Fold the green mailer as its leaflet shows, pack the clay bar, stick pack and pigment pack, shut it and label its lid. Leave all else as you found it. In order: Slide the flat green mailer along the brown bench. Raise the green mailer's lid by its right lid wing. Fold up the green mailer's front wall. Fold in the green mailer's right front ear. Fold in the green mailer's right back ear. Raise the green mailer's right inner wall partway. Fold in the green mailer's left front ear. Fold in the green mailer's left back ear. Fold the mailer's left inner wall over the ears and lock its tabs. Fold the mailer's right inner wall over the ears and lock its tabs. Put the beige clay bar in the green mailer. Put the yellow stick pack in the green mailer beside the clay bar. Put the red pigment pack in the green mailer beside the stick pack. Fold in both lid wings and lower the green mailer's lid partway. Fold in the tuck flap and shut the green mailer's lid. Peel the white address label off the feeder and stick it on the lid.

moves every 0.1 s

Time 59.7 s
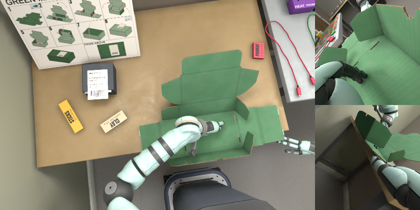C579 R634757259468594512412466533026t547587562i522620581m504630584e664713178 L549745273501600501404502472081t513507603i518411604m503410604e471697221

R488456508500494500500m500499501 Lt501499500
R481456513500491500500
R475460517499488501500m499500499 Lm501499502
R468465519499486501500i500501499
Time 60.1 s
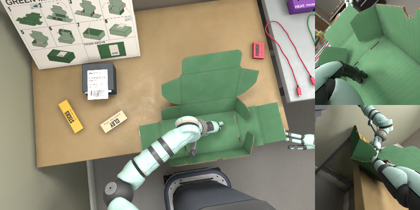C579 R625738264467594507408467521024t547587562i522620582m504628587e672708188 L549745273501600501404502472081t513506603i518411604m504410605e471697221

R462471519500486501500m499501498
R458479517500488501500e491500542
R456485515500489501500m500500499e484503539 Lm500499501
R457493512500490501500m500499500e480505535
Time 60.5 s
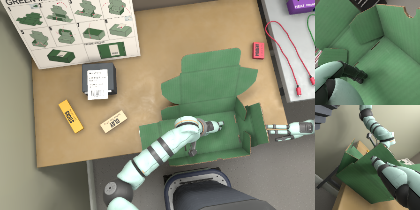C579 R607729271466594500406466503024t547587562i522621581m503628586e669707207 L549745273502600501404502472081t514506603i518411604m504410605e471697220

R459500509500491500500e478506529
R464505504501493500500m500501499
R475507500501496500500
R504500498500501500500m499502499
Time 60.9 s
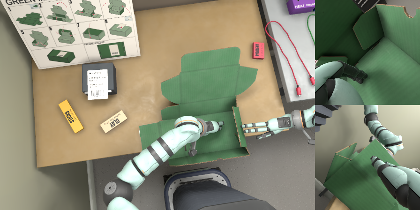C579 R592730273466594497406466493024t547587562i522621581m504627586e660709216 L549745273502600501404502472081t514506603i518411604m504410605e471697220

R534492496500507500500
R548495491500510500500
R551502488500511500500e521495463 Lt499500500
R551505489500510499500e517495466
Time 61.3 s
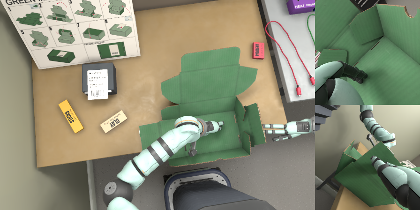C579 R610729271465594502406465505025t547587562i522621581m503629585e670707204 L549745273502600501404502472081t513506603i518411604m504410605e471697220

R550504492500507498500e517491473 Lm500499501
R549500495500505497500e518487481 L501504499m500499501
R544494498499504497500 L503501500
R528480502499500496500 L504498500498499502500t500503501
